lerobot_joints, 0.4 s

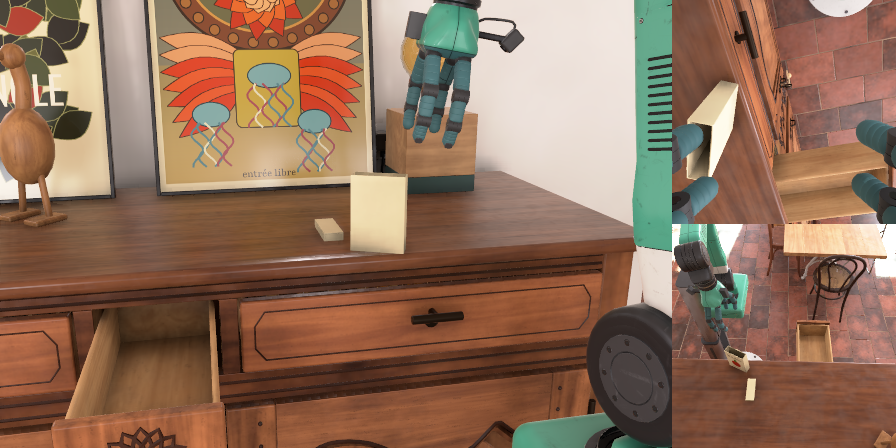R joints 79 2 92 9 82 -160, 168 -357 1375, 17 -6 -98, 19 98 -2, 91, tips 18 -56 147, 18 51 147, -18 51 147, -18 -51 147. Torso joints 925. Camera 450 426 1480, -19 -94 -27, -98 20 0
{"j1.pos": 79.3, "j2.pos": 1.5, "j3.pos": 91.7, "j4.pos": 9.3, "j5.pos": 81.9, "j6.pos": -159.6, "grip.pos": 72, "thumb_x.pos": 18.4, "thumb_y.pos": -55.8, "thumb_z.pos": 146.5, "index_x.pos": 18.4, "index_y.pos": 51.2, "index_z.pos": 146.6, "middle_x.pos": -18.4, "middle_y.pos": 51.2, "middle_z.pos": 146.6, "ring_x.pos": -18.4, "ring_y.pos": -51.2, "ring_z.pos": 146.6, "t1.pos": 924.6}

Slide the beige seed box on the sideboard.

{"j1.pos": 85.6, "j2.pos": 7.2, "j3.pos": 91.1, "j4.pos": 19.9, "j5.pos": 72.2, "j6.pos": -158.7, "grip.pos": 48, "thumb_x.pos": 18.4, "thumb_y.pos": -42.7, "thumb_z.pos": 146.4, "index_x.pos": 18.4, "index_y.pos": 31.8, "index_z.pos": 146.5, "middle_x.pos": -18.4, "middle_y.pos": 31.8, "middle_z.pos": 146.5, "ring_x.pos": -18.4, "ring_y.pos": -31.8, "ring_z.pos": 146.5, "t1.pos": 924.6}
